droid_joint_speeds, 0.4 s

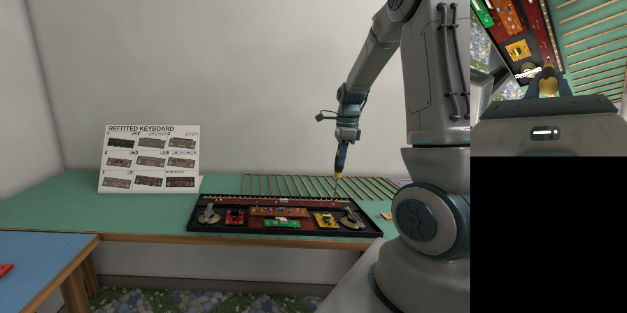R joints 31 15 -17 113 6 52 -83, 365 -309 193, 1 0 -100, 53 -85 1, 32. Torso joints 494. Base. Camera 45 465 445, 71 -63 -30, -66 -75 1

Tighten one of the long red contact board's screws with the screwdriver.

[-0.30, 0.04, -0.34, 0.00, 0.13, 0.01, 2.00, 0.80, -0.001, 0.000, 0.000, 0.000]
